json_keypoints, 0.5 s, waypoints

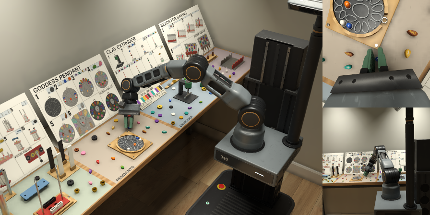R 340 -479 804, 49 31 -82, 53 -85 0, 12. Base. Camera 1399 518 1879, -66 -50 -56, -60 80 0
{"arm": {"points": [281.5, -515.9, 901.9, 331.3, -465.8, 803.7, 348.1, -492.4, 803.6]}, "base": [0.0, 0.0, 0.000]}

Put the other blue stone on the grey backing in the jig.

{"arm": {"points": [282.1, -515.5, 918.7, 332.7, -466.9, 820.4, 347.8, -490.7, 820.4]}, "base": [0.1, 0.0, 0.000]}
